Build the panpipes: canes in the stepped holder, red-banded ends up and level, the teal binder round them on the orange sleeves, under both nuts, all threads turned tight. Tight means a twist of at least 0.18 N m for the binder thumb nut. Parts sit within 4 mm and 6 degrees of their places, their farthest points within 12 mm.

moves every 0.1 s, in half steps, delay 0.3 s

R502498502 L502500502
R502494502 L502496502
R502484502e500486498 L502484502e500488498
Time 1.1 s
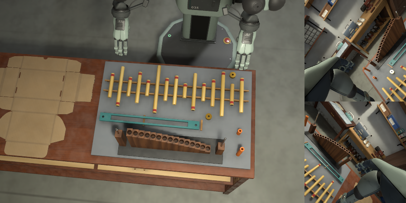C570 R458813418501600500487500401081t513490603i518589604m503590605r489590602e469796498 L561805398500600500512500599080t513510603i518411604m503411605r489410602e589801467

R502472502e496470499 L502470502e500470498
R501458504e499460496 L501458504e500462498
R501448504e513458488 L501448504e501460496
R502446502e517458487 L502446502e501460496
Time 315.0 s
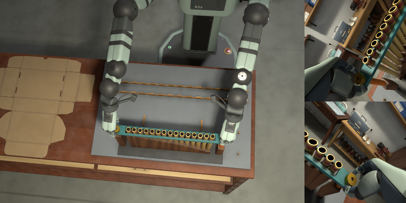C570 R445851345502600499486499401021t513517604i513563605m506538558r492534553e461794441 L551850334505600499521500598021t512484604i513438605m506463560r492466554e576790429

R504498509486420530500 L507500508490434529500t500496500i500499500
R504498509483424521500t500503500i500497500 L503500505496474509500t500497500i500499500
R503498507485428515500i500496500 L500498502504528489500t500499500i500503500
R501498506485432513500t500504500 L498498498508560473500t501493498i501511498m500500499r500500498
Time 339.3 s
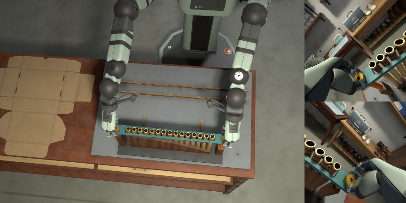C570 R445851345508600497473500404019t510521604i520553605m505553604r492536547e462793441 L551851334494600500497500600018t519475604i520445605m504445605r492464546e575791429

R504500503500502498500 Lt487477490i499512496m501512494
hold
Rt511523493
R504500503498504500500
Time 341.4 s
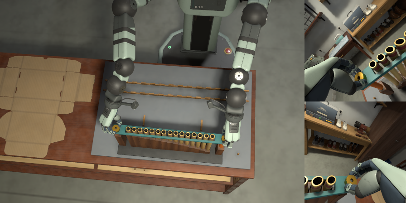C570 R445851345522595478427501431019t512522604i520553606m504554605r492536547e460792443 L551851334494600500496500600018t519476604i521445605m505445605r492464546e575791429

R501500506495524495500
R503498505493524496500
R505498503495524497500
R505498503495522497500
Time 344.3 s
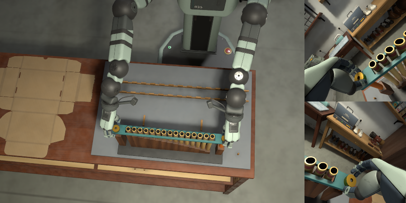C570 R445851345512599495462500407034t513516604i520562605m506563605r492534555e461793441 L551851334495600500497500600018t519475604i521445605m505445605r492464546e575791429

R507496508494432529500
R507496508491442525500t500501500i500498500m500499500
R505498505495466515500t500505500i500495500m500495500
R503498505499488506500t500508500i499500500m500492500
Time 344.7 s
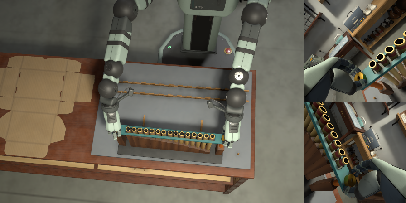C570 R445851345485599496522499402034t513516604i520562605m506563605r492534555e461794441 L551851334495600500497500600018t519475604i521445605m505445605r492464546e575790429

Rt500510500i500502500m500490500
Rt500505499i500496499m499498499r500500499
Rt501512496i499490498m499497498r500500498
Rt502517495i499488498m499495497
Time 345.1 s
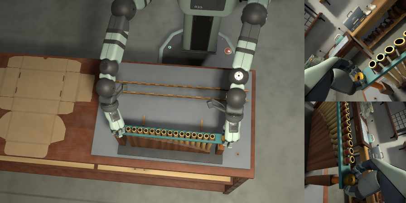C570 R445851345476596487548500413027t513519604i520560605m506559605r492534555e459793442 L551851334495600500497500600018t519475604i521445605m505445605r492464546e575790429

Rt502516495m500494497r500500497
Rt502517495i499490498m500493498
Rm500493498r500500498
Rr500500498
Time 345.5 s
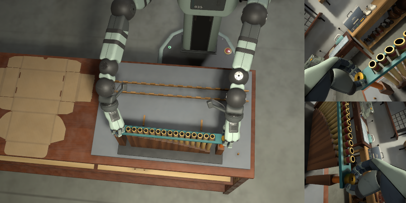C570 R445851345476596487548500412020t512523604i520556605m505555604r492534554e459793443 L551851334495600500497500600018t519475604i521445605m505445605r492464546e575791429

Rt502518495r500500498
hold
R504498503500506498500t502518494r500500498
R504498501503518495500
R502498500504526491500
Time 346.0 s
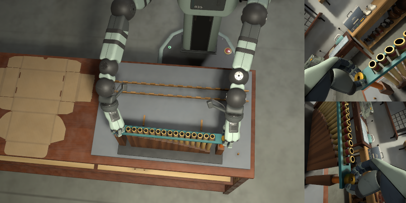C570 R445851345476596487548500412019t512523604i520556605m505554604r492534550e459793443 L551851334495600500497500600018t519475604i521445605m505445605r492464546e575791429

R502498500504528489500t504521493i499489497m500493497r500501499
R502498500504528489500t505524491i498488496m500491496r500501499
R502498500502528488500t507526490i498487496m499490496r500501499
R500498500502528488500r500501499
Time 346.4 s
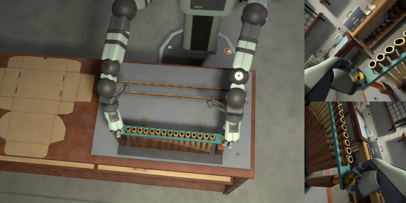C570 R445851345480598492536500407019t510523604i520555605m505554604r492534549e460793442 L551851334495600500497500600018t519475604i521444605m505445605r492464546e575791429

R500498502502528488500t510527489i498489496
R500498502501530488500r500501499
R500498502501530488500t512525490
R500498500500522490500
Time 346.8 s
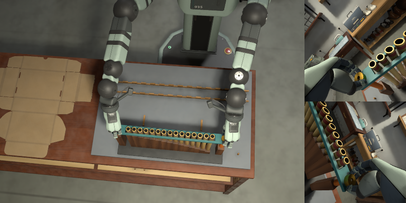C570 R445851345488599498516500401018t507523604i521553605m505554604r492535547e461794441 L551851334495600500497500600018t519475604i521445605m505445605r492464546e575791429

Rt515523491i496488496m501491497
R502498502500504500500
Rt516523492m500493497
hold
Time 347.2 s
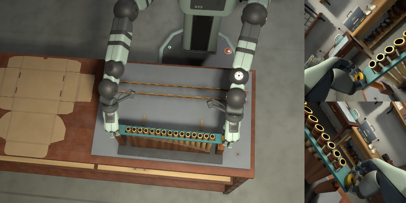C570 R445851345497600500499500400017t505524603i522553605m504553604r492536547e461794441 L551851334495600500497500600018t519475604i521444605m505445605r492464546e575791429

R508498502500506498500t514521493m500497499
R508498502499514494500
R508498502498520489500t513520493m500498500
R510498502499522487500
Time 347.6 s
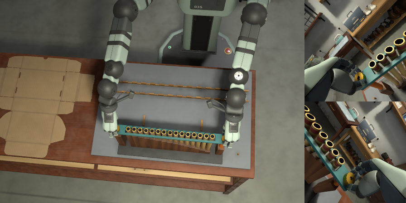C570 R444851345497600500497500400016t509525603i520555605m505551603r492536547e461794441 L551851334495600500497500600018t519475604i521445605m505445605r492464546e575791429

R510498500498522489500
R510498500498524489500t514519493i498487495m500499499
R510498500498524489500t514519493
R508500500496522489500i498488496
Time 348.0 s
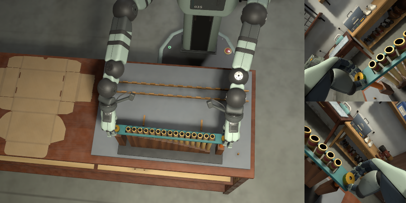C570 R444851345504600499482500402016t509524603i520555605m505551604r492536547e461794441 L551851334495600500497500600018t519475604i521444605m505445605r492464546e575791429

R508498502496516491500t514520493i498488496
R508498500498508498500t515523491i498487495m500496499
R508498500t515524491i498486495
hold
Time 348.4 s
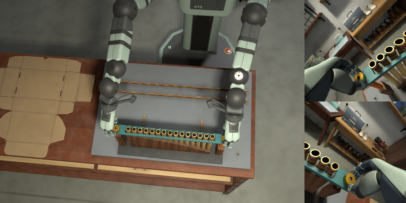C570 R444851345512599496466500406017t509524604i520555605m505552603r492536547e461793441 L551851334495600500497500600018t519475604i521444605m505445605r492464546e575791429

Ri497486495
R510498500498506498500
R508498500497514493500
R508498500496520491500
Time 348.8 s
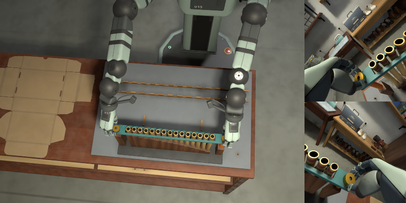C570 R444851345512599496464500407016t509524604i520555605m505552604r492536547e461793441 L551851334495600500497500600018t519475604i521444605m505445605r492464546e575791429

R508498502494524491500t515523491m500497499
R508498502494524491500
R512498501494522491500t515521491m500496497
R513496497495518493500
